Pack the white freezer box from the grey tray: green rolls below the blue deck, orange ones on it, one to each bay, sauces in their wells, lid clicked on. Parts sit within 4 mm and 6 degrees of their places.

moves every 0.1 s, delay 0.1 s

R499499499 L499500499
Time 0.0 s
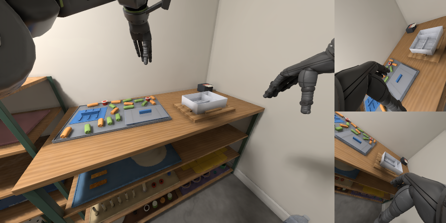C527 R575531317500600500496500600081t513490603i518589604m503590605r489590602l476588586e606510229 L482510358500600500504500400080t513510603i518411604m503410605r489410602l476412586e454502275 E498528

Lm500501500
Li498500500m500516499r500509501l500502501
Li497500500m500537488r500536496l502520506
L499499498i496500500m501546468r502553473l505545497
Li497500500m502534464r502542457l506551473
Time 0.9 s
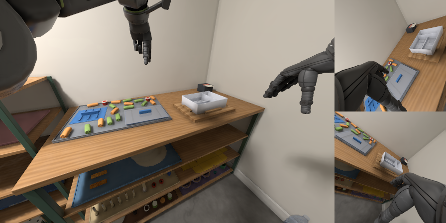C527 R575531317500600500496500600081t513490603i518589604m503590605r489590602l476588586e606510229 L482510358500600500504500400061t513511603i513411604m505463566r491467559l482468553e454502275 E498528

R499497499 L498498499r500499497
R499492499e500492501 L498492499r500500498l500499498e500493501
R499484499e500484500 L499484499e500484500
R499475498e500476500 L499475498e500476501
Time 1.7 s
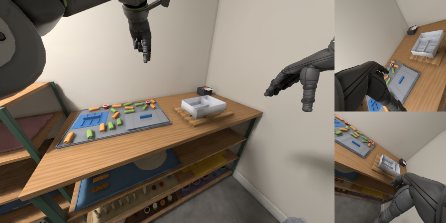C527 R575530317500600500496500600081t513490603i518589604m503590605r489590602l476588586e606511229 L482508358500600500504500400061t513511603i513411604m505463563r492467556l482467550e455503275 E498528

R499470499e500471501 L498469499e502472501
R499470499e500471501 L498470499e500472501
R499470499e500471501 L499471498e499472501
R499470499e500471501 L499471498e500472501
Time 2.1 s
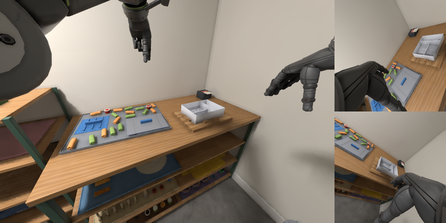C527 R575530317500600500496500600081t513490603i518589604m503590605r489590602l476588586e606511229 L481508358500600500504500400061t513511603i513411604m505463563r492467556l482467550e456504275 E498528

R499473499e500472501 L499473498e496472502
R498479499e502475500 L499478499e492471500
R498487498 L499487499
hold
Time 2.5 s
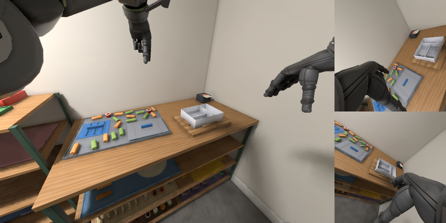C527 R575531317500600500496500600081t513490603i518589604m503590605r489590602l476588586e606511229 L481509358500600500504500400061t513511603i513411604m505463563r492467556l482467550e455503275 E498528

hold
hold
R499498499
L498499498 B504499498
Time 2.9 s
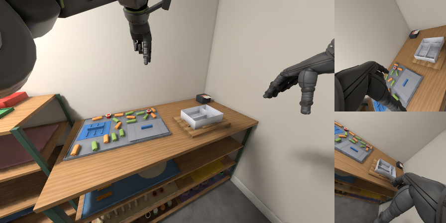C527 R574532317500600500496500600081t513490603i518589604m503590605r489590602l476588586e606510229 L482510358500600500504500400061t513511603i513411604m505463563r492467556l482467550e454502275 E498528

B512498493
B522496488
B532494483
B541492478
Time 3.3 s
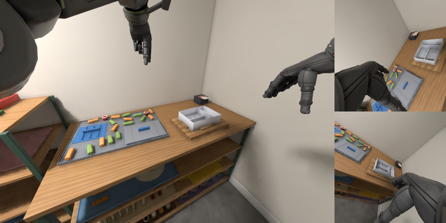C527 R575531317500600500496500600081t513490603i518589604m503590605r489590602l476588586e606510229 L482510358500600500504500400061t513511603i513411604m505463563r492467556l482467550e454502274 E498528

B547491474
B552490471
B556489469
B558488468
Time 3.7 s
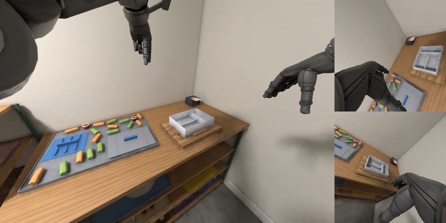C527 R575531317500600500496500600081t513490603i518589604m503590605r489590602l476588586e606510228 L482510358500600500504500400061t513511603i513411604m505463563r492467556l482467550e453502272 E498528

B557488469
B555489470
B550490472
B544491475
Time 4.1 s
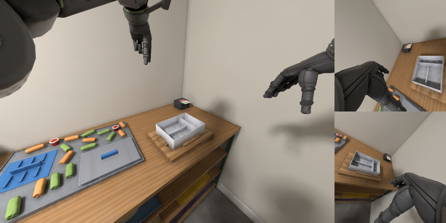C527 R575532317500600500496500600081t513490603i518589604m503590605r489590602l476588586e606510227 L482510358500600500504500400061t513511603i513411604m505463563r492467556l482467550e453502271 E498528

B537493480
B529495484
B519497489
B509499495
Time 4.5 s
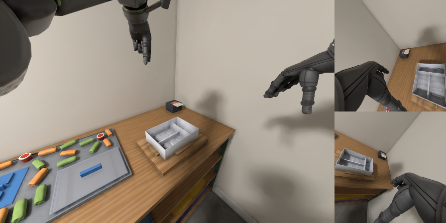C528 R574531316500600500496500600081t513490603i518589604m503590605r489590602l476588586e606510227 L481510358500600500504500400061t513511603i513411604m505463563r492467556l482467550e453501272 E498528

hold
hold
hold
hold
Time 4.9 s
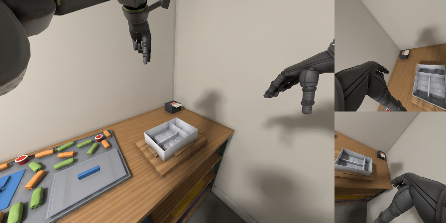C527 R574531317500600500496500600081t513490603i518589604m503590605r489590602l476588586e607510229 L481509358500600500504500400061t513511603i513411604m505463563r492467556l482467550e454501275 E498528

hold
hold
hold
hold
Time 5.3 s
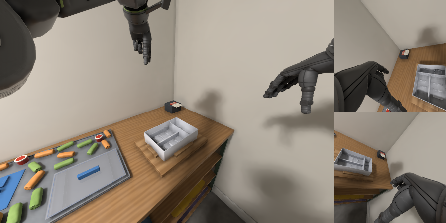C527 R574531317500600500496500600081t513490603i518589604m503590605r489590602l476588586e606510229 L481510358500600500504500400061t513511603i513411604m505463563r492467556l482467550e454502274 E498528

hold
hold
E501500
E514508
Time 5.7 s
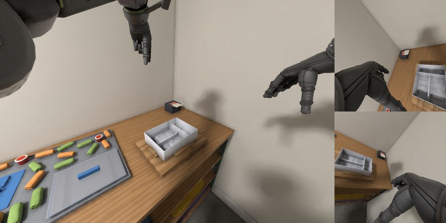C527 R574531317500600500496500600081t513490603i518589604m503590605r489590602l476588586e606510229 L481510358500600500504500400061t513511603i513411604m505463563r492467556l482467550e454502275 E498528

E542525
E575544
E600559
E609564
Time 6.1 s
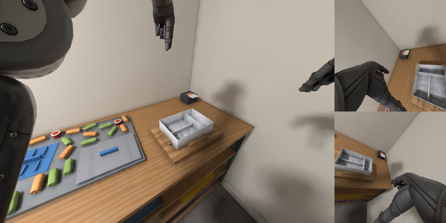C534 R590529301500600500515500599081t513490603i518589604m503590605r489590602l476588586e605508208 L507507359500600500485500401061t513511603i513411604m505463563r492467556l482467550e464499283 E509534

E598558
E568540
hold
hold
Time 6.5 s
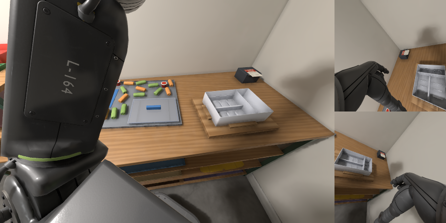C547 R612524262500600500552500586081t513490603i518589604m503590605r489590602l476588586e589503171 L557502348500600500448500414061t513511603i513411604m505463563r492467556l482467550e488494293 E531547

hold
hold
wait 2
L498508500t500499500i500501500
L498517500500501500500t500494501i500506501e485495505
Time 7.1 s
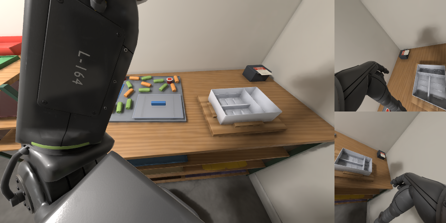C548 R612523259500600500554500584081t513490603i518589604m503590605r489590602l476588586e588502169 L560502346500600500446500416061t513511603i513411604m505463563r492467556l482467550e490494294 E533548

L497529500t500488501i500511501e476494510
L497538500501502501500t500485501i500515501e472496515
L496550500501502501500t500487500i500514500e470501522
L495559501501503501500t500488500i500513500e470507528
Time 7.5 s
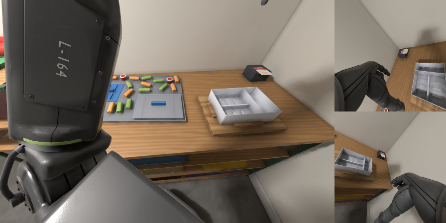C548 R612523259500600500554500584081t513490603i518589604m503590605r489590602l476588586e588502169 L560510347499600500445500416043t513499605i513423605m505463563r492467556l482467550e483492296 E533548

L493565503501504501500t500494500i500505500e471514534
L490566505501504501500t501482498i501516498m500500498r500499498l500500499e473520538
L487566508501505501500t500497500i500502500m500500499r500499500l501500500e476522537
L484566510501505501500t500498500i500503500e477525536
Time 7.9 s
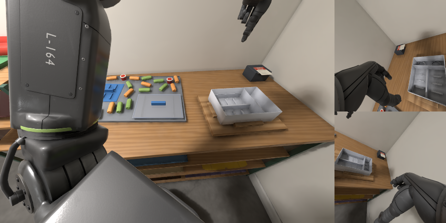C548 R613523259500600500554500584081t513490603i518589604m503590605r489590602l476588586e588502169 L558531348497600502442500418022t513485604i513437605m505463562r492466555l482467550e473495306 E533548

L482565512501505501500t499505501i499495501m500500501r500500501l500500501e479526533
L479564514501505502500e479530533
L477563516501505502500e479532531
L475562518501506502500e478536530
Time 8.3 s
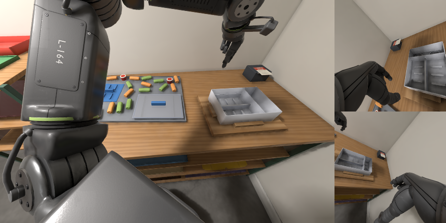C548 R613523259500600500554500584081t513490603i518589604m503590605r489590602l476588586e588502168 L553553352496600504438500422022t513485605i513437605m505463562r492466556l482467550e465504318 E533548

L474561520501507502500e477537528
L472560521502508502500e477537525
L471559522502509502500e474541524
L469558523502510502500e473541520
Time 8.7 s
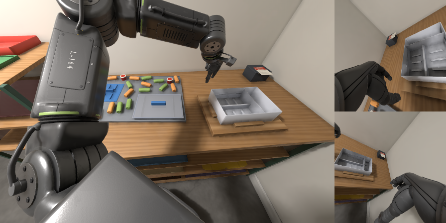C548 R612523259500600500554500584081t513490603i518589604m503590605r489590602l476588586e588502168 L545573359494600506432500427023t513486605i513436606m505463562r492466556l482467550e458515327 E533548

L466555525503512502500e470545518
L463552527503515503500e468542513
L460545530504518503500e466537508
L458538532505520503500e464536504
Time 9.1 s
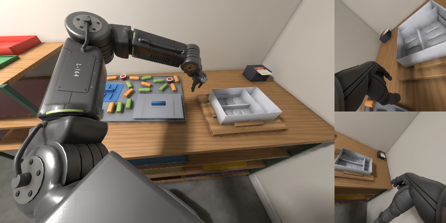C548 R612523259500600500554500584081t513490603i518589604m503590605r489590602l476588586e588502168 L535592367492599509422500437023t513486605i513436606m505463562r492466556l482467550e448529333 E533548

L458528532505521503500e465533501
L459518530505522502500
L461509529505523502500
L463504528506524501500
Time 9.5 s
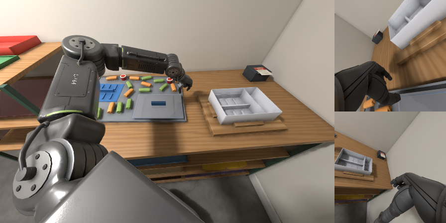C548 R613523259500600500554500584081t513490603i518589604m503590605r489590602l476588586e588502168 L521603378492598516410500457023t512486605i513436606m505463562r492466556l482467550e437541334 E533548

L465501526506524501500
L467499525506524501500
L468499524506523501500
L469499523505524501500
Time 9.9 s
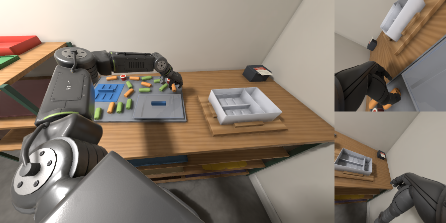C548 R613523259500600500554500584081t513490603i518589604m503590605r489590602l476588586e588503168 L510604387496597524401500483023t512486605i513436606m505463562r492466556l482467550e429547332 E533548

L471500522505524500500
L473499520505524499500
L476500518505524499500
L479499514506524499500
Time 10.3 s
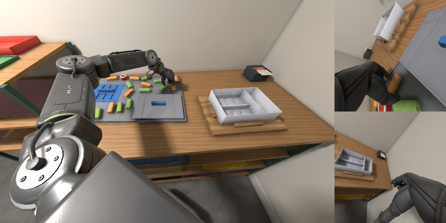C548 R613523259500600500554500584081t513490603i518589604m503590605r489590602l476588586e588502168 L500604395503596529400500510023t512486605i513436606m505463562r492466556l482467550e427552332 E533548

L484499510506524498500
L488499507505523498500e513505506
L493500504504521498500
L496500502504518499500
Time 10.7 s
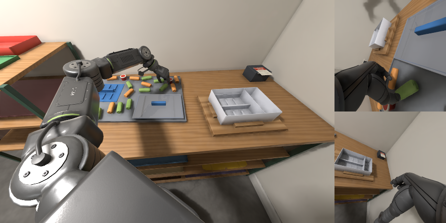C548 R613523259500600500554500584081t513490603i518589604m503590605r489590602l476588586e588502168 L494604399514594532407501537023t512486605i513436606m505463562r492466556l482467550e430555333 E533548

L498500500503514499500
L499499499502510500500
hold
L500499499
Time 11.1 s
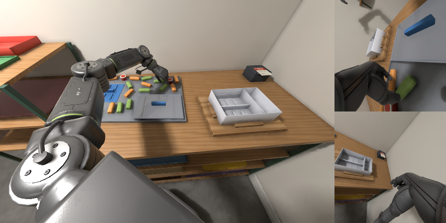C548 R613524259500600500554500584081t513490603i518589604m503590605r489590602l476588586e588503168 L493605400521592533415501553023t512486605i513436606m505463562r492466556l482467550e434557335 E533548

hold
hold
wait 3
L499498498
hold
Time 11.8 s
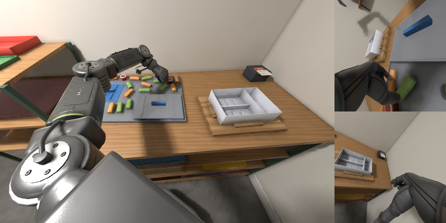C548 R613524259500600500554500584081t513490603i518589604m503590605r489590602l476588586e588503168 L494605400521592532416500555023t512486605i513436606m505463562r492466556l482467550e435557335 E533548

hold
hold
hold
L498508500
L497517501500501499500
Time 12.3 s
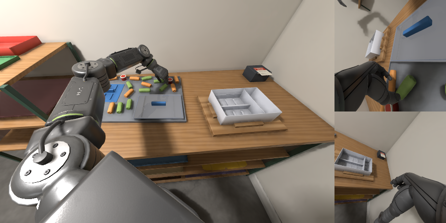C548 R613524259500600500554500584081t513490603i518589604m503590605r489590602l476588586e588503168 L493605400521592533416500555023t512486605i513436606m505463562r492466556l482467550e434557335 E533548

L497523501
L498524500
L499516499
L500508499
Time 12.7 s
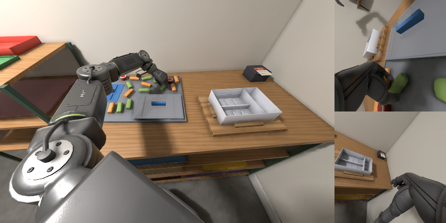C548 R613524259500600500554500584081t513490603i518589604m503590605r489590602l476588586e588503168 L493612400522592532417501555023t512486605i513436606m505463562r492466556l482467550e435560335 E533548

hold
hold
hold
Lt500492500i500506500
Lt500486500i500512500
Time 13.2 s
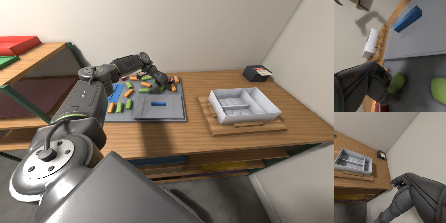C548 R613524259500600500554500584081t513490603i518589604m503590605r489590602l476588586e588503168 L493613401522592532417501555023t512485605i513437606m505463562r492466556l482467550e436561335 E533548

Li500512500
Lt500495499i500505499l501500499
Lt501491497i501509497m500500498r500500498l501500498
Lt501487496i502512496m500500497
L500492499501499500500r500500497l500500498
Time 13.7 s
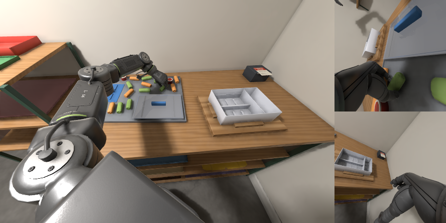C548 R613524259500600500554500584081t513490603i518589604m503590605r489590602l476588586e588503168 L493613401522592532417501555013t512479605i512442606m505463561r492466554l482467549e436561335 E533548

L500479498501498501500t501485496i502514496m500500497l500500498
Re500501501 L506465493502495502500r500500498e488479497
L517455484502492504500m500500497r500500498l501500498
L529452474502489505500
